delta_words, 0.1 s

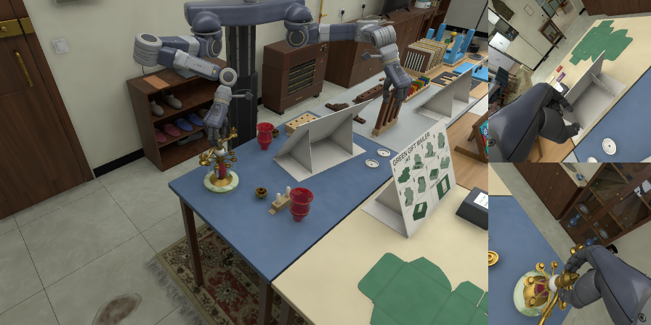R -99 697 1009, 0 100 1, -44 1 -90, 37, tips 15 21 125, 24 73 125, 7 73 125, -10 41 60, -22 40 55. L 548 566 1061, 5 100 1, -46 1 89, 12, tips 15 -28 124, 15 -66 125, 6 -43 74, -10 -40 66, -21 -39 60. Base. Camera 917, 0 63 78, 100 0 0

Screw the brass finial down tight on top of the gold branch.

R left 1 up 1 near 1 ccw 26 open 1t500499500i500500500m500500500r500500504l500500502 L left 1 up 1 open 1t501501500i501500500m500500500r500500499l499500500 B500500500
